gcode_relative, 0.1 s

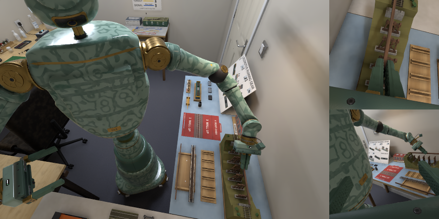R 322 -155 1258, -32 95 -7, 95 31 -5, 110. L 408 568 963, 64 -28 -71, -40 -92 1, 5. Base. Camera 580 146 1726, -63 14 -76, 25 97 -3

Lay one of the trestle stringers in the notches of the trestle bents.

T2 G91 G1 X-0.2 Y0.5 Z-0.6 A0.0 B0.0 C0.0 S0.3
